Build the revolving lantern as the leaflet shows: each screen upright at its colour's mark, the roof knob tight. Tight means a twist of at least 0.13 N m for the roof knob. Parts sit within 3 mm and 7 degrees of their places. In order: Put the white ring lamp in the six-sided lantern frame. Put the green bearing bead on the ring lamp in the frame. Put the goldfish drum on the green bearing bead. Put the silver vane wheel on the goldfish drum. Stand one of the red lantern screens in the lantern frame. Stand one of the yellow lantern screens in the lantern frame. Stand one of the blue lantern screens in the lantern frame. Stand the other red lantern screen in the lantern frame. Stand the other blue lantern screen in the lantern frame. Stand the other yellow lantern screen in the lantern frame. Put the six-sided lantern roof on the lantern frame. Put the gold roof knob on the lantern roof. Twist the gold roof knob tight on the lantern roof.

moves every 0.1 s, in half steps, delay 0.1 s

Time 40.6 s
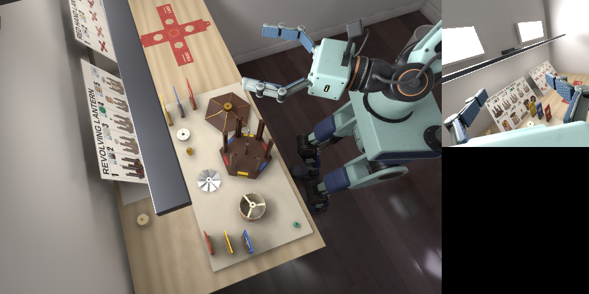C564 R512600346405507532532501595138e634549374

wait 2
Re493500508
hold
Re487500513
hold
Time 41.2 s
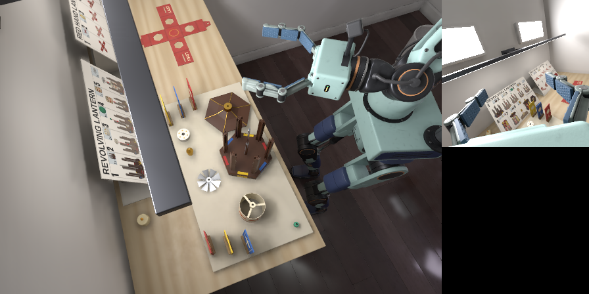C564 R512600346405507531532501595138e634549375

hold
hold
hold
B500499503
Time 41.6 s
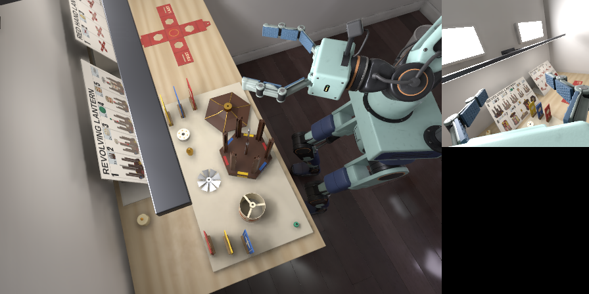C564 R512600346405507532532501595138e632549376

B499496514
B497492531
B495487547
B494483558
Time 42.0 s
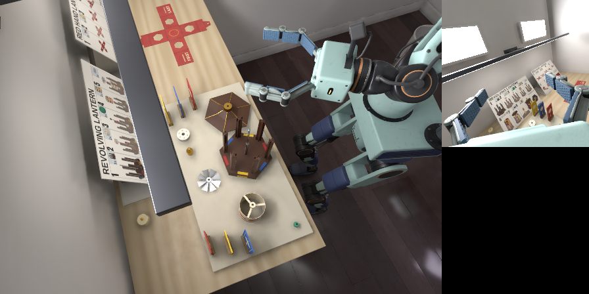C564 R513600343404507527528501596138e632549378

B494482563
B494482562
B495485555
B496488544
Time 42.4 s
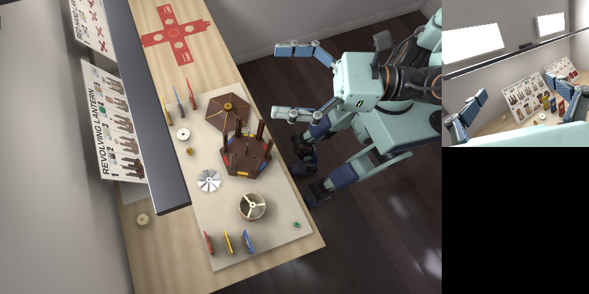C564 R522600329401507510510501600138e633549386

B498493528
hold
hold
hold
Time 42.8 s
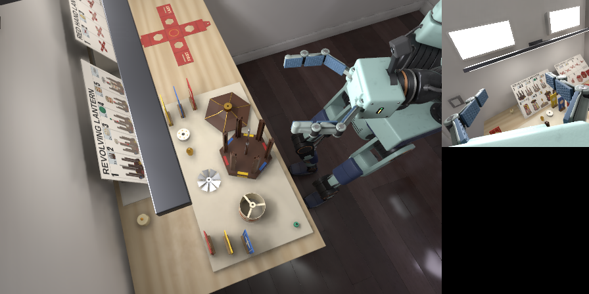C564 R527600323400507500500501600138e632549389

hold
hold
hold
R500502511501494492500
R498504525503488482500
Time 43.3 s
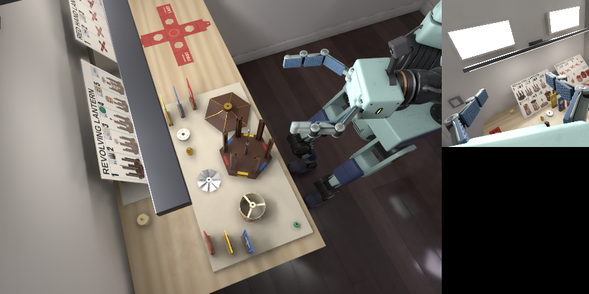C564 R527600323400507501501501600138e632549389

R495508539504482474500
R490518541507480468500
R483528541509480467500
R474536541508480469495
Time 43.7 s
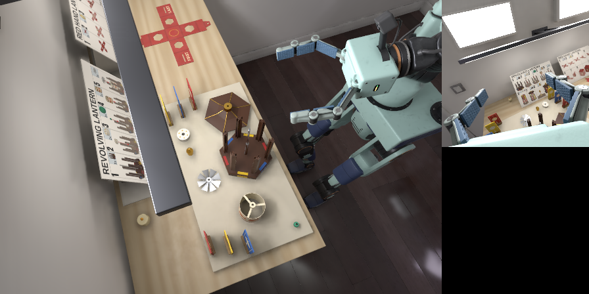C564 R526602330404525490489498599138e640553405

R461552542508484471500
R450566544508486471484
R443578539509488473500e462486476
R440580536508492480480e450480458
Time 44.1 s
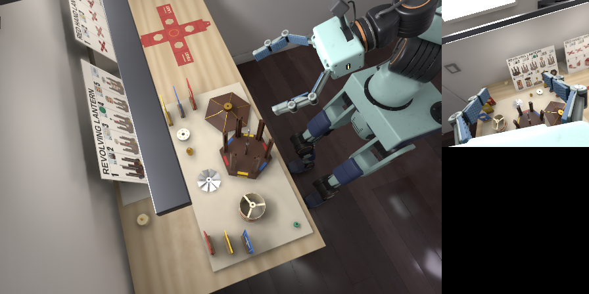C564 R517613340414547480476496597128e641554409

R437584533507496483500e444476430
R439582527506498485481
R455564521506498491500
R471540514
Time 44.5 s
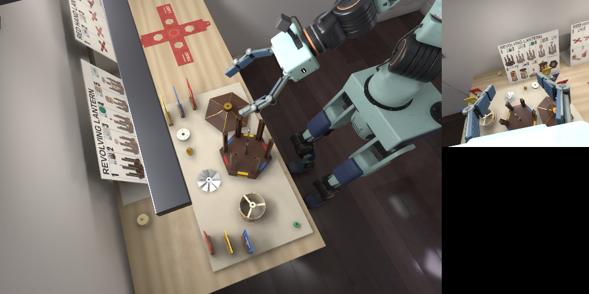C564 R504631347422559479471495595102e629550395

R480532511502500496500e476494438
R479532509502500496500e473498439
R475534509502500496488
R464550515
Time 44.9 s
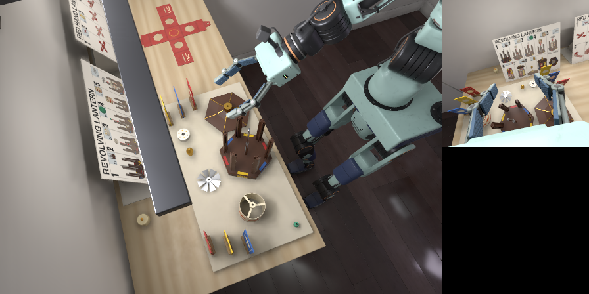C564 R498639349424562479469494595095e623548381

R449572520501498498482
R439584523501498498500
R437588526499500497488e391538428
R441586528497500501500
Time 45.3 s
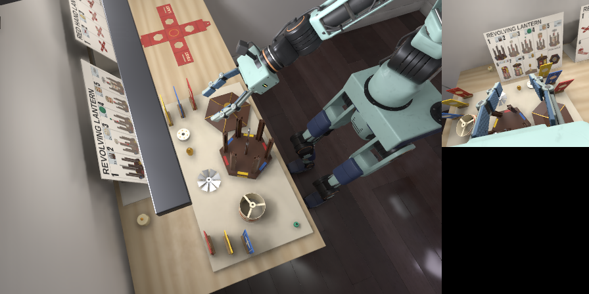C564 R488654352426563478468495595072e606552366

R444588527497498503500
R445592525497498503500
R446592521497498503500
R449596520497496503500
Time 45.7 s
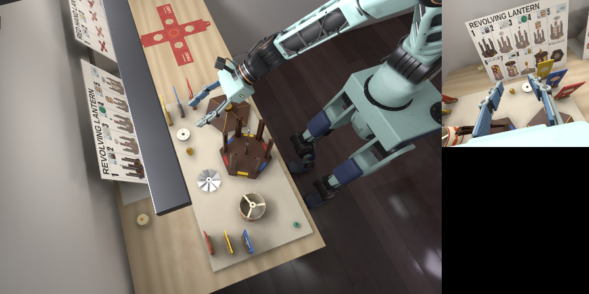C564 R475673358426562476467497594066e582564354

R454596518497496503500
R462590513497498503500
R472576506
R482552501499500502500
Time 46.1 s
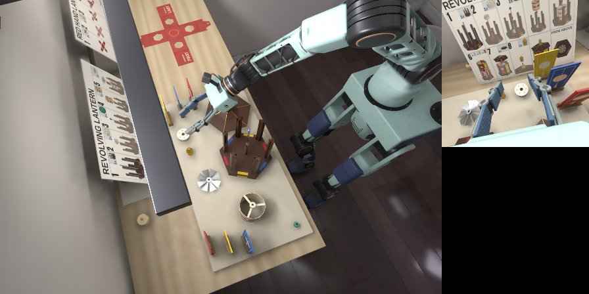C564 R465694362425560472465500594066e562583350

R492530499
R498514499
hold
R498502499
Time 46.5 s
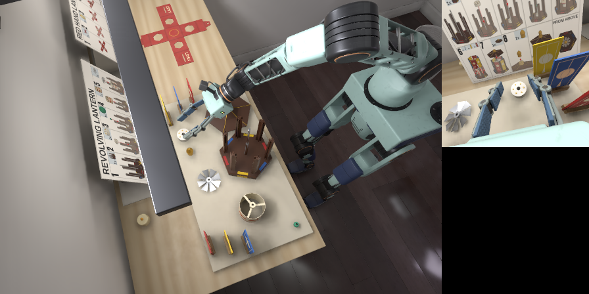C564 R462702362425559472465500594066e557590349

hold
hold
R496516498
R490532498
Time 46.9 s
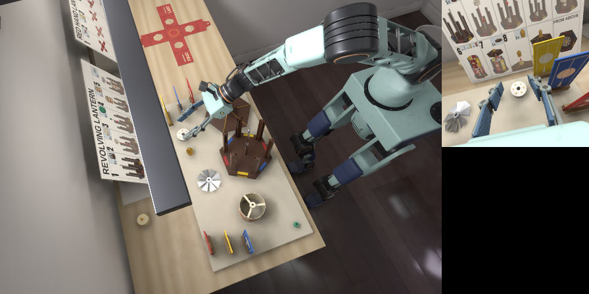C564 R462702362425559472465500594066e557591349

R488542497
R492540499
R496532498
R498520499
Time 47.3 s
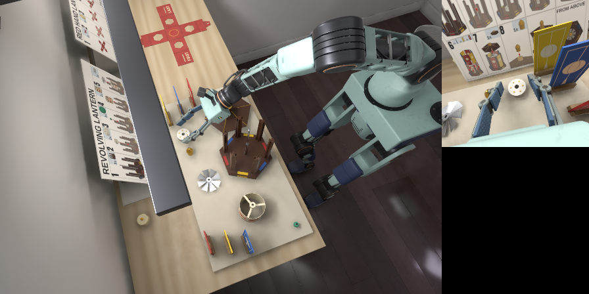C564 R460710362425560472465500594066e553597348

R501510498
R500506500501500498500
hold
R500500500
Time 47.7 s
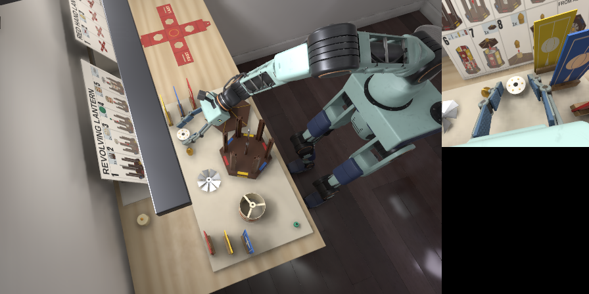C564 R460713362425560472465500594066e552600348

hold
R500500500500500500472
hold
R500500500
